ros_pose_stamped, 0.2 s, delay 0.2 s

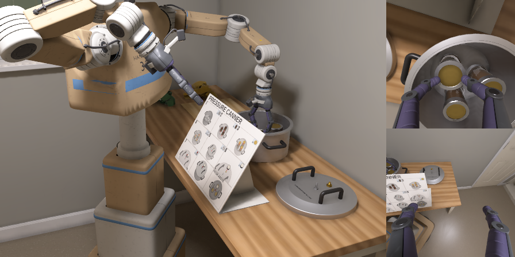R 345 -339 467, 62 26 -74, 47 -88 8, 126, tips 0 -74 146, 0 74 147. L 437 274 129, -1 0 -100, -85 53 1, 41, tips 0 29 146, 0 -28 147. Base. Camera 646 -1271 801, -28 87 -40, 95 31 1
right_pose: {position: {x: 0.3446, y: -0.3389, z: 0.4667}, orientation: {x: -0.901, y: -0.244, z: -0.355, w: 0.049}}
right_gripper: {position: 0.1261}
right_thumb: {thumb_x: 0.0000, thumb_y: -0.0744, thumb_z: 0.1461}
right_index: {index_x: 0.0000, index_y: 0.0737, index_z: 0.1467}
left_pose: {position: {x: 0.4368, y: 0.2737, z: 0.1295}, orientation: {x: 0.483, y: -0.876, z: -0.005, w: 0.005}}
left_gripper: {position: 0.0408}
left_thumb: {thumb_x: 0.0000, thumb_y: 0.0292, thumb_z: 0.1460}
left_index: {index_x: 0.0000, index_y: -0.0282, index_z: 0.1466}
base: {forward: 0.0000, left: 0.0000, turn_left: 0.000}

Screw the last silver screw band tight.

right_pose: {position: {x: 0.3448, y: -0.3391, z: 0.4663}, orientation: {x: -0.901, y: -0.244, z: -0.355, w: 0.048}}
left_pose: {position: {x: 0.4367, y: 0.2735, z: 0.1282}, orientation: {x: 0.788, y: -0.616, z: -0.004, w: 0.006}}
left_gripper: {position: 0.0410}
left_thumb: {thumb_x: 0.0000, thumb_y: 0.0291, thumb_z: 0.1457}
left_index: {index_x: 0.0000, index_y: -0.0286, index_z: 0.1466}
